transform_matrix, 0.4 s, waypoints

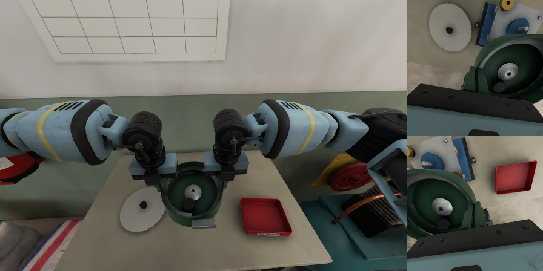R 365 -73 247, 1 -1 -100, 0 -100 1, 4. L 363 114 247, 1 0 -100, 2 -100 0, 4. Base. Camera 119 -4 623, 80 -4 -60, -4 -100 0
right matrix: 1.000 0.005 0.007 0.365 0.005 -1.000 -0.006 -0.073 0.007 0.006 -1.000 0.247; gripper: 0.004
left matrix: 1.000 0.024 0.014 0.363 0.024 -1.000 0.004 0.114 0.014 -0.004 -1.000 0.247; gripper: 0.004
base: 0.000 0.000 0.000

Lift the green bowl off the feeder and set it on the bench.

right matrix: 1.000 0.014 0.008 0.296 0.014 -1.000 -0.007 -0.073 0.008 0.008 -1.000 0.180; gripper: 0.000
left matrix: 1.000 0.014 0.006 0.292 0.014 -1.000 0.001 0.110 0.006 -0.001 -1.000 0.182; gripper: 0.000
